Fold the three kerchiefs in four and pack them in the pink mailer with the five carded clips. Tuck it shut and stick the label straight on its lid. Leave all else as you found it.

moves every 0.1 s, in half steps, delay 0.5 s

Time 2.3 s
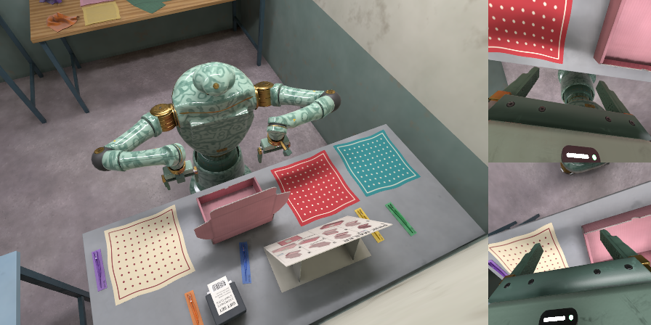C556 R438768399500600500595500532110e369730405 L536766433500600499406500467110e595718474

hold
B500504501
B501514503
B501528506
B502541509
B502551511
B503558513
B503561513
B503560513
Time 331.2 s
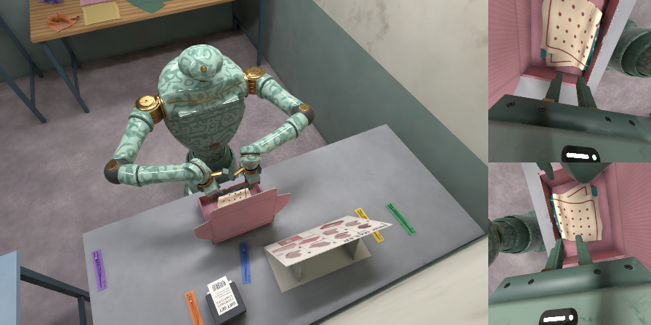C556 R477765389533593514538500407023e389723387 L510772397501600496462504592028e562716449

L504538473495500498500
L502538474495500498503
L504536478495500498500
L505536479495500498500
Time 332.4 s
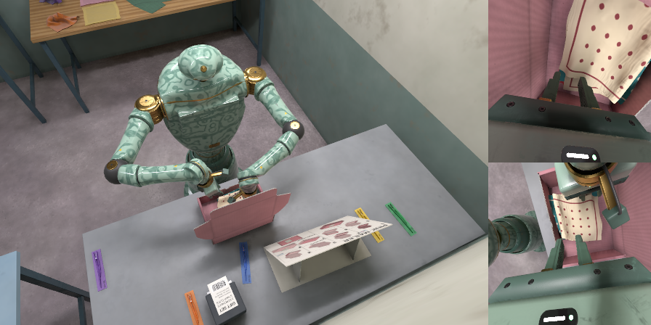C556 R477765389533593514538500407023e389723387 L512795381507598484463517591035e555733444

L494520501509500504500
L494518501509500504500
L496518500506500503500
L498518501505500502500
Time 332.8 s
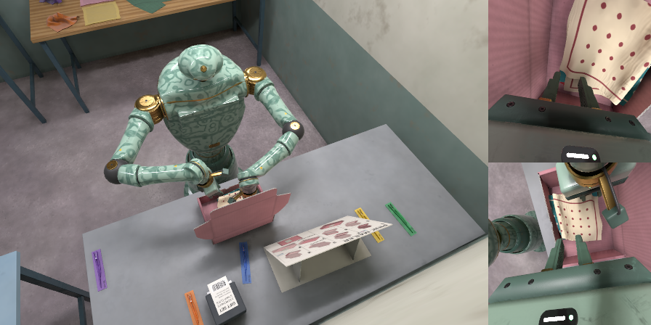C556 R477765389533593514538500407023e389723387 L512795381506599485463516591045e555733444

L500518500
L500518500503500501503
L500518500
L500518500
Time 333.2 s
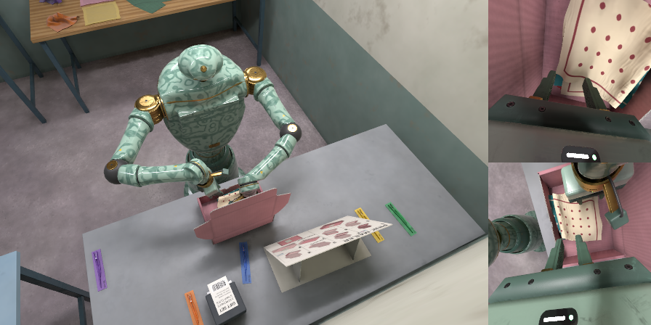C556 R477765389533593514538500407023e389723387 L511799381504600491462510592053e552735443

L501512502
hold
hold
hold
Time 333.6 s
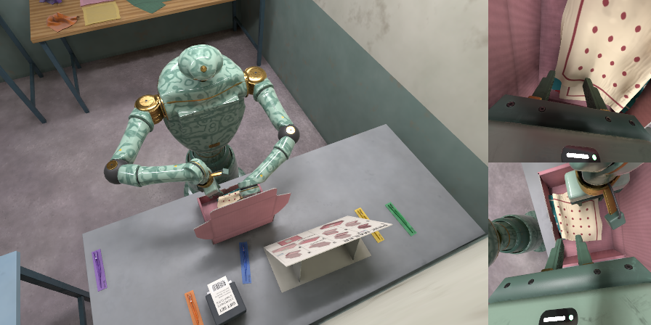C556 R477765389533593514538500407023e389723387 L511803381503600493462507592056e551737443

hold
hold
L500500500503500501492
L500500500505500502486
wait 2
L498500501
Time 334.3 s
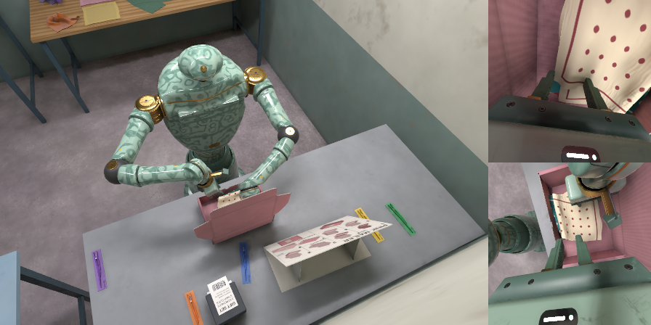C556 R477765389533593514538500407023e389723387 L511805381503600493462507592056e550739443

hold
hold
L500500500
hold
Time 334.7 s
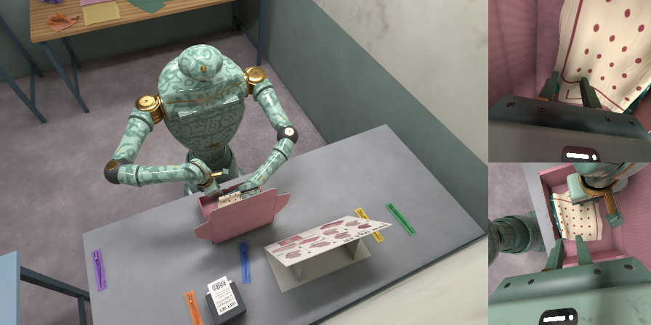C556 R477765389533593514538500407023e389723387 L511805381502600496462505592042e550739443

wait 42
L500500500500500500494
hold
hold
L500500500500500500497
hold
hold
L500498500500500500496
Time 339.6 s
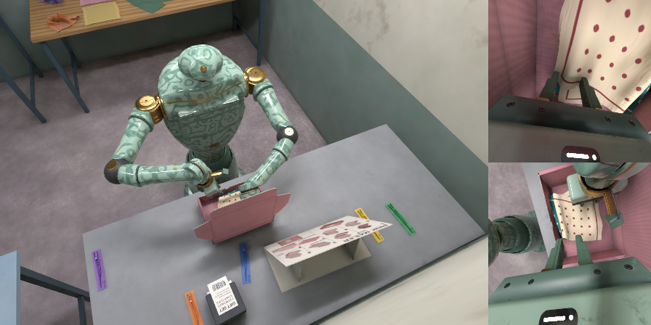C556 R477765389533593514538500407023e389723387 L511805381502600496462505593036e549739443

hold
hold
hold
L500500500500500500494
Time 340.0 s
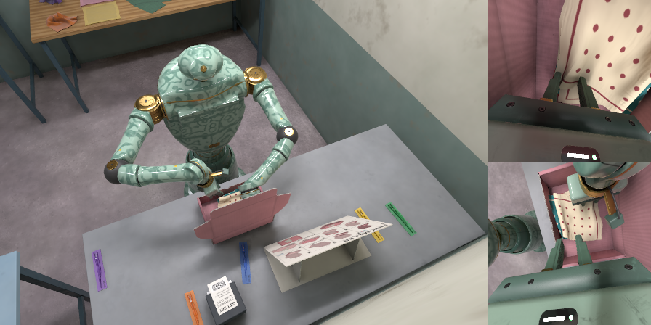C556 R477765389533593514538500407023e389723387 L511805381502600496462505593033e549739443

hold
hold
hold
hold
hold
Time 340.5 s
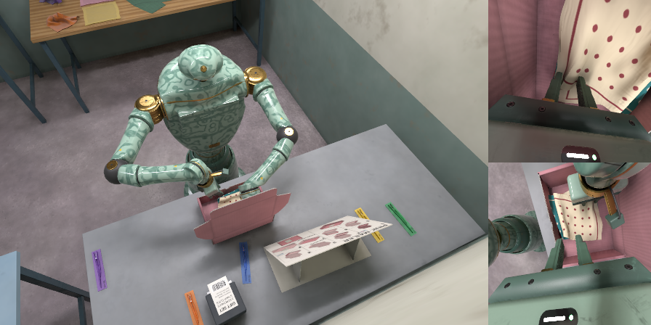C556 R477765389533593514538500407023e389723387 L511805381502600496462505593023e549739442

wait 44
L498500501500500500493
hold
hold
hold
L501498502500500500495
hold
hold
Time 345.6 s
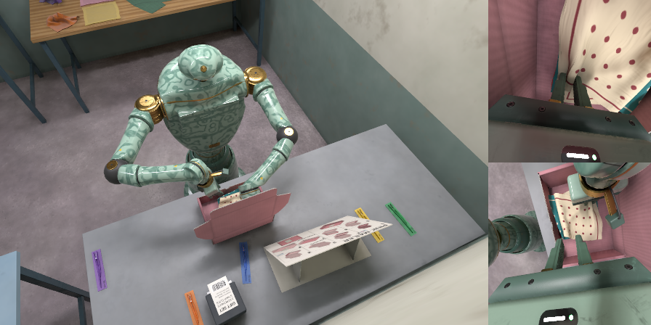C556 R477765389533593514538500407023e389723387 L511805381502600496462505593016e549739442

L500500500500500500495
L500500500500500500495
L500498500500500500494
L500498500500500500494
L500498500
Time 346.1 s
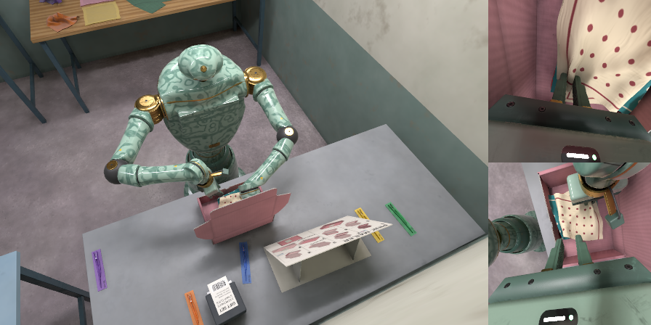C556 R477765389533593514538500407023e389723387 L511805381502600496462505593013e549739443

hold
hold
hold
hold
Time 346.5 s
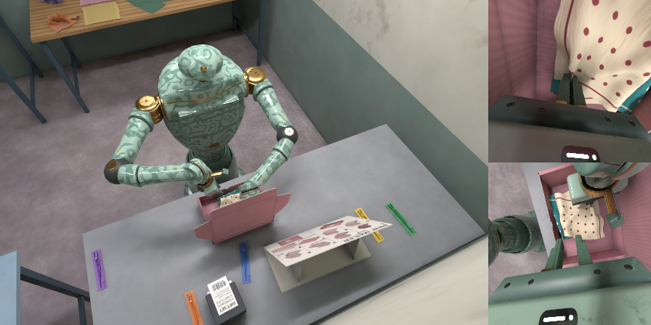C556 R477765389533593514538500407023e389723387 L511805381502600496462505593003e549739443

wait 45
L499492503498500501500
L500484504
L500482504497500499500
L501484506
L504486507
L506486508
L506488508499500498500
L509488509
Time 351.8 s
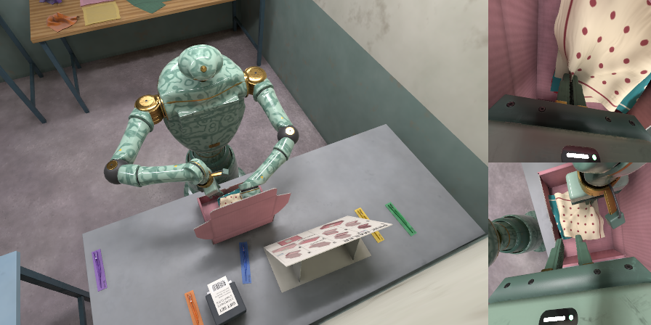C556 R477765389533593514538500407023e389723387 L511803382502600495462505593003e551737443

hold
hold
hold
hold
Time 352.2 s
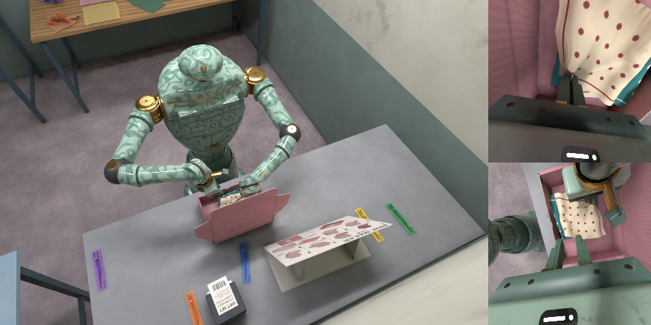C556 R477765389533593514538500407023e389723387 L512800383502600494462506592003e553736444

hold
L508498507498500501500
L516498514
L520500517
L519500515
